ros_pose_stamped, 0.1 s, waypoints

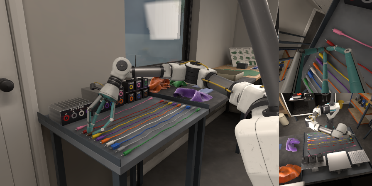R 687 133 14, -1 59 -80, 1 -80 -59, 11, tips 0 -12 199, 11 5 199, -11 5 199. Base. Camera 88 522 357, 64 -72 -26, -75 -66 0
pose: {position: {x: 0.6868, y: 0.1330, z: 0.0143}, orientation: {x: -0.950, y: -0.007, z: 0.002, w: 0.312}}
gripper: {position: 0.0108}
thumb: {thumb_x: 0.0000, thumb_y: -0.0117, thumb_z: 0.1993}
index: {index_x: 0.0110, index_y: 0.0047, index_z: 0.1994}
middle: {middle_x: -0.0108, middle_y: 0.0045, middle_z: 0.1994}
base: {forward: 0.0000, left: 0.0000, turn_left: 0.000}

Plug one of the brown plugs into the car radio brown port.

pose: {position: {x: 0.6869, y: 0.1328, z: 0.0433}, orientation: {x: -0.951, y: -0.011, z: 0.003, w: 0.308}}
gripper: {position: 0.0000}
thumb: {thumb_x: 0.0000, thumb_y: -0.0108, thumb_z: 0.1993}
index: {index_x: 0.0074, index_y: 0.0042, index_z: 0.1984}
middle: {middle_x: -0.0072, middle_y: 0.0041, middle_z: 0.1984}
base: {forward: 0.0002, left: 0.0002, turn_left: 0.000}
